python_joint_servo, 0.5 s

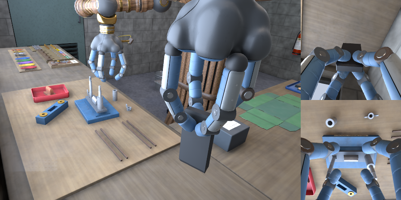R joints 22 83 -86 108 84 -95 45, 589 43 1035, 1 0 -100, 76 65 1, 67, tips 0 -43 179, 43 0 179, 0 43 179, -43 0 179. L joints 7 99 85 54 -94 -100 -91, 745 681 1193, 0 -1 -100, -88 47 0, 17, tips 0 18 178, 17 3 177, -4 -18 178, -19 -4 177. Torso joints 358. Base. Camera 990 857 1362, -56 -70 -44, -80 60 7
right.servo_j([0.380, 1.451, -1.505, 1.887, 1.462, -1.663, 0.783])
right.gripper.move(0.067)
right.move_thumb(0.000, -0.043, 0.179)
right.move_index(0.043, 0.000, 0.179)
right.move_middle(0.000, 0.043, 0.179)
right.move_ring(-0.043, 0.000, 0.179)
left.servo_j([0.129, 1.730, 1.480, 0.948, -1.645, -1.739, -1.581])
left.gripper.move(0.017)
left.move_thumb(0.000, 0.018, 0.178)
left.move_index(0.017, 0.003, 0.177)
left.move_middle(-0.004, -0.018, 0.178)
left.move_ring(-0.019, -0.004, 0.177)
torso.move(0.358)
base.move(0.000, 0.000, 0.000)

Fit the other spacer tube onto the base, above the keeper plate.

right.servo_j([0.523, 1.359, -1.636, 2.089, 1.352, -1.617, 0.854])
right.move_middle(0.000, 0.044, 0.179)
right.move_ring(-0.044, 0.000, 0.179)
left.servo_j([0.132, 1.732, 1.480, 0.942, -1.645, -1.740, -1.579])
left.gripper.move(0.002)
left.move_thumb(-0.003, 0.002, 0.169)
left.move_index(0.002, -0.011, 0.168)
left.move_middle(0.011, 0.002, 0.166)
left.move_ring(-0.002, 0.011, 0.166)
